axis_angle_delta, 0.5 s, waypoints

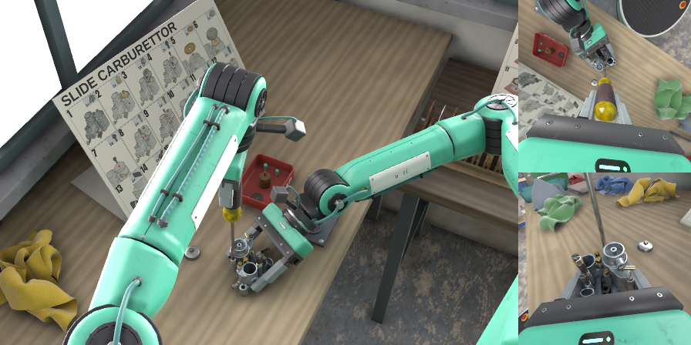R 561 -60 20, 28 84 -47, 95 -32 0, 75. L 575 -44 257, 6 3 -100, -47 88 0, 31. Base. Camera 139 433 1053, 40 -51 -76, -79 -61 -1

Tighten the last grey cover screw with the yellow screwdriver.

right position: 0.0 0.0 -0.1; rotation: -0.46 -0.32 0.83 0.9; gripper: 6.5
left position: 0.0 -0.1 -0.1; rotation: 0.00 0.01 -1.00 60.4; gripper: 0.0
base: 0.0 0.0 0.0
